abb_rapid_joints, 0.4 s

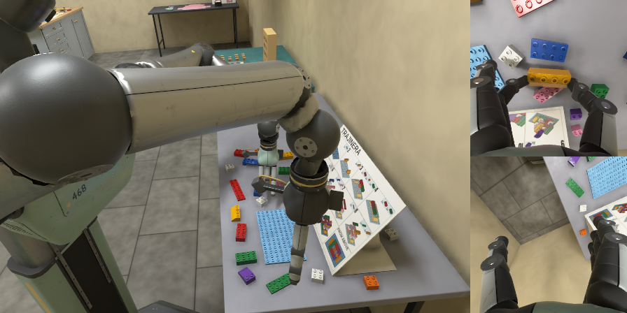R joints 123 0 -116 82 -69 37 81, 542 35 1094, 0 0 -100, 0 100 0, 126, tips 0 -75 145, 23 74 147, 0 74 147, -23 74 147. L joints 52 88 -79 103 -64 -7 22, 355 538 817, 0 0 -100, -17 99 0, 57, tips 0 38 145, 23 -82 144, 0 -36 146, -23 -87 141. Torso joints 761. Base. Camera 572 -357 1558, -30 77 -57, 94 32 -6
T_ROB_R: MoveAbsJ [123.2,-0.4,-116.4,81.8,-68.6,36.5,81.3], vmax, fine, tool0;
T_ROB_R: g_MoveTo 126.1;
T_ROB_R: Set_thumb [0.0,-75.3,145.1];
T_ROB_R: Set_index [23.0,73.6,146.7];
T_ROB_R: Set_middle [0.0,73.6,146.7];
T_ROB_R: Set_ring [-23.0,73.6,146.7];
T_ROB_L: MoveAbsJ [52.3,88.5,-79.2,102.7,-63.8,-6.9,22.5], vmax, fine, tool0;
T_ROB_L: g_MoveTo 56.7;
T_ROB_L: Set_thumb [0.0,38.1,144.7];
T_ROB_L: Set_index [23.0,-82.1,143.5];
T_ROB_L: Set_middle [0.0,-36.3,146.3];
T_ROB_L: Set_ring [-23.0,-86.8,141.5];
Set_torso [761.1];
Set_base [0.0,0.0,0.0];

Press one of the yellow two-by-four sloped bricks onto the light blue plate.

T_ROB_L: MoveAbsJ [52.0,84.0,-76.4,105.9,-67.1,-10.4,63.9], vmax, fine, tool0;
T_ROB_L: g_MoveTo 42.1;
T_ROB_L: Set_thumb [0.0,9.1,136.4];
T_ROB_L: Set_index [23.0,-78.7,144.6];
T_ROB_L: Set_middle [0.0,7.7,129.5];
T_ROB_L: Set_ring [-23.0,-89.3,140.0];
